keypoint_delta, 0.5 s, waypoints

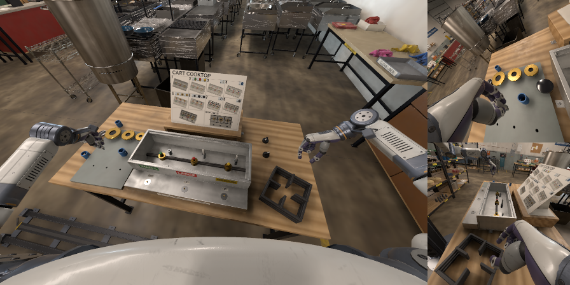R 389 512 317, -23 87 -44, -89 0 46, 17, tips 15 24 124, 15 70 125, 6 43 74, -10 40 66, -21 39 59. L -549 544 412, -1 100 1, 34 1 -94, 0, tips 15 -38 124, 25 -55 126, 6 -50 124, -10 -41 57, -21 -41 52. Base. Head 0 52. Camera 1524, 0 79 62, 100 0 0

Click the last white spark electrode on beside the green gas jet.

R500500500496501503504501499t500500500i500499500m500500500r500500500l500500500 L624499524501499499501500499t501485495i496511496m499503498r500499499l500499499 B500500500
